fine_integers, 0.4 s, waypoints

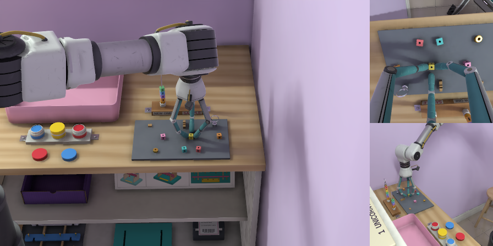R 604 -161 23, 0 0 -100, -9 100 0, 17, tips 0 -14 199, 13 8 199, -13 8 200. Base. Camera -436 -1002 1231, 58 48 -66, 63 -78 -2
60429,-16131,2260,1391,-31373,-22,1708,0,-1431,19927,1330,760,19908,-1315,758,19952,0,0,0

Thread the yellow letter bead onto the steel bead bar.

60420,-16127,2096,1367,-31386,-28,1126,0,-1187,19831,1072,629,19815,-1009,594,19833,10,5,1
